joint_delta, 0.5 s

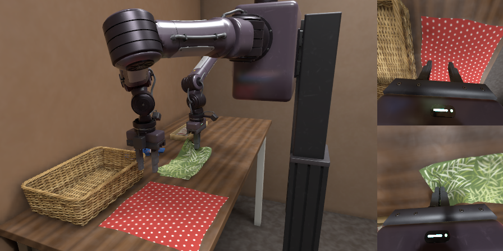R joints 87 36 -123 115 -59 -16 -13, 347 -144 47, 0 0 -100, 4 100 0, 2. L joints 93 66 -114 124 -71 -11 56, 351 262 122, 0 0 -100, -100 1 0, 41. Torso joints 779. Base. Camera -85 927 489, 39 -88 -29, -92 -39 -3

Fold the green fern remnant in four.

R505490510505486507517502 L502511499502499501445500 B500500500
